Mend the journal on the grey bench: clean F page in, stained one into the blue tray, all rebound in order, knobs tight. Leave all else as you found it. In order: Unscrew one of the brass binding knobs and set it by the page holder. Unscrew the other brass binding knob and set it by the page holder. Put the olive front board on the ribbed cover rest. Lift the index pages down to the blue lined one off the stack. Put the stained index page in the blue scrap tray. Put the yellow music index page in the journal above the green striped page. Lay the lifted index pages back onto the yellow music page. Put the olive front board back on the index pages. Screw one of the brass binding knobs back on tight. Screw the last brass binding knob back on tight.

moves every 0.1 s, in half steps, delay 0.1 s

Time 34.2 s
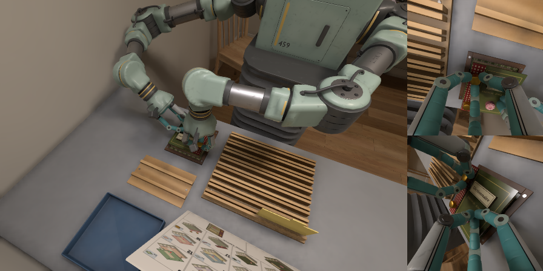C554 R483633354568567470439574527000t500491646i507502646m494502646e447588442 L497632335500600500406500466015t500516646i514493646m487492647e566569318

L503496501500360500500
L503496501500362500500
L503496501500362500500e497536511
Rm504499498 L503496501500362500500
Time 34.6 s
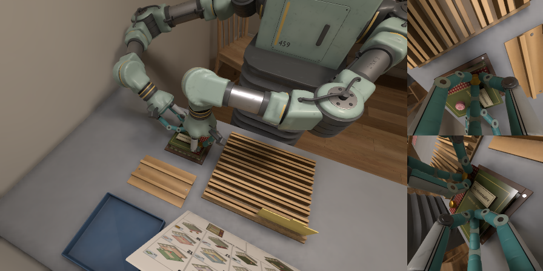C554 R483633354568567469439574527000t500491646i507502647m494502646e447588442 L497632335500600500473500404015t500516646i514493646m487492647e566573319

L503496501501360502500
L503496501500362500500
L503498501500364500500e497508506
L503496501500366500500
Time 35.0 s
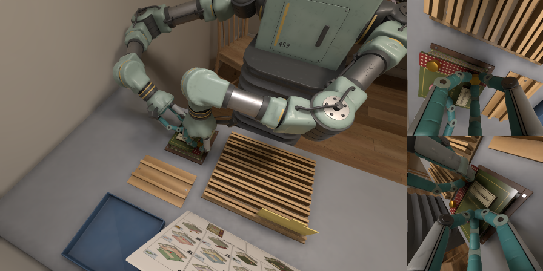C554 R483633354568567469439574527000t500491646i507502647m494502646e447588442 L497632335500600500546500411015t500516646i514493646m487492647e566580320

L504496500498364501500
L504496503498388501500
L504496503500432500500
hold
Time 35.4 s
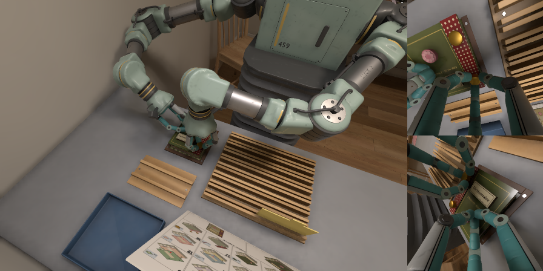C554 R483633354568567469439574527000t500491646i507502647m494502646e447588442 L497632335500600499598500481015t500516646i514493646m487492647e566582321

hold
Li486506493m512510492
hold
hold
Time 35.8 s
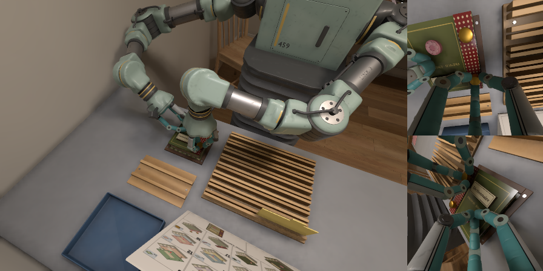C554 R483633354568567470439574527000t500491646i507502647m494502646e447588442 L497632335500600500600500492015t500516646i514493646m487492647e565583321

hold
hold
hold
L504494503500546500500t500495498i493503497m507505497e500464491
L504492503500594500500t500499500i499500500m501500500e500446487
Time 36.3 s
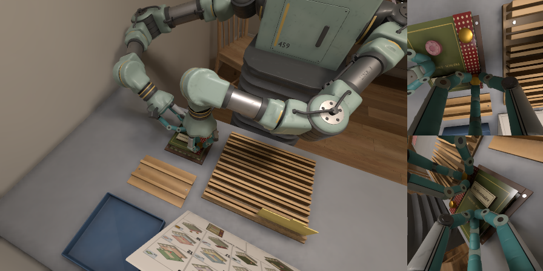C554 R483633354568567470439574527000t500491646i507502647m494502646e447588442 L497632335500600500600500492015t500516646i513492646m486493647e565582321

L503492501500630500500t500502500i502500500m499499500e500440487
L503492501500636500500t500503499i503499499m499499499
L503494501500638500500t500503499i504499499m498498499
L503496501500638500500t500503500i504498500m497498500
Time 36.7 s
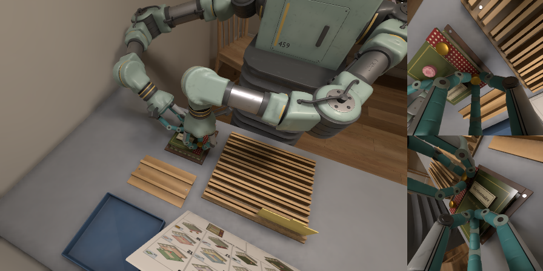C554 R483633354568567469439574527000t500491646i507502647m494502646e447588442 L497631335500600499575499433019t500519647i514491646m484492647e566574319

L504498500500638500500m497498500
L504498500500638500500m498498500
L504496500500640500500t500501500
L503496501500640500500e493486504
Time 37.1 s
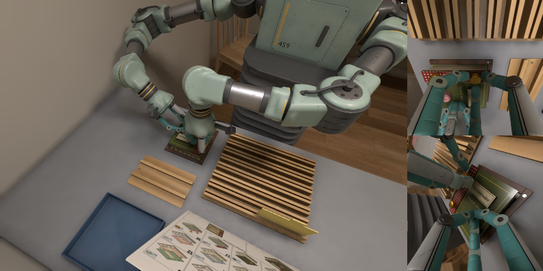C554 R483633354568567469439574527000t500491646i507502647m494502646e447588442 L497631335500600499510499401026t500521647i518489646m482490647e566568318

L503496501500638500500i501500500
L503498501500638500500
L502496499500638500500
L503498501499640498500
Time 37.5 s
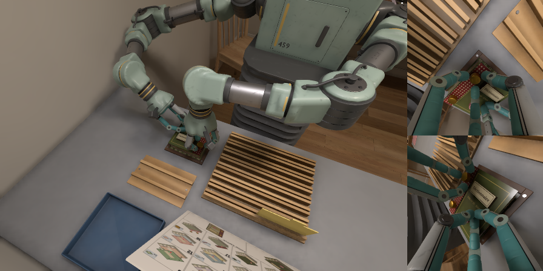C554 R483633354568567469439574527000t500491646i507502647m494502646e447588442 L497631335500600500432500427027t500522646i518489646m481489647e566564318

L503496501500640500500
L503498501500640500500e492488506
L503498501500638500500
L503498501500638500500
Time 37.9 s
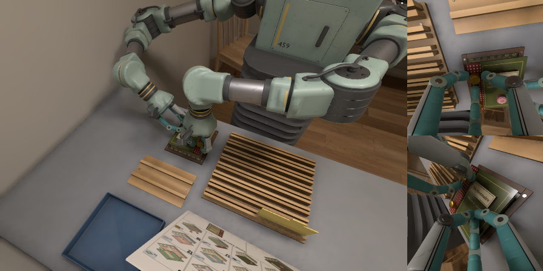C554 R483633354568567469439574527000t500491646i507502647m494502646e447588442 L497631335500600500401500513028t500522646i519489646m481489647e565560318

L504496503500638500500
L503496501500640500500
L504496500500640500500
L503498501500640500500
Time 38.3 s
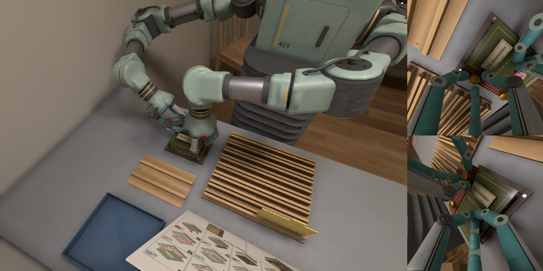C554 R483633354568567470439574527000t500491646i507502647m494502646e447588442 L497631335500600500444500583028t500522646i519489646m481489647e564557319

L503498501500638500500
L503498501500638500500
L503498501500638500500e497500504
L503496501500632500500
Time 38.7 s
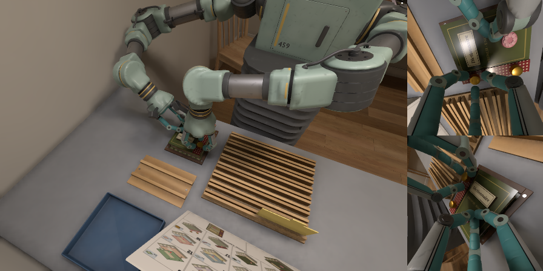C554 R483633354568567470439574527000t500491646i507502647m494502646e447588442 L497631335500600500525500597028t500522646i519489646m481489647e564554320

L503498501500592500500
L504500500500548500500t500496500i497501500m504502500
L503502501t500495500i497502500
Li497502500m505503500
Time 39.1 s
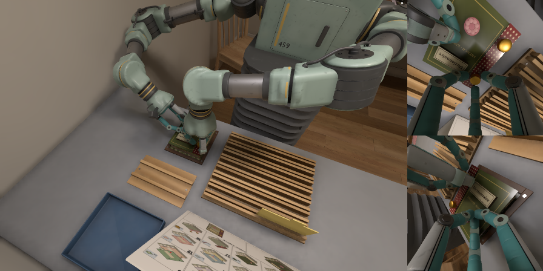C554 R483633354568567469439574527000t500491646i507502647m494502646e447588442 L497631335500600500575500566028t500522646i519489646m481489647e564554320

Lt500495500i496502500m505503500
Lt500499500m505503500
Lt500501500i496502501m500500499
Lt500497499i498501499m504502498
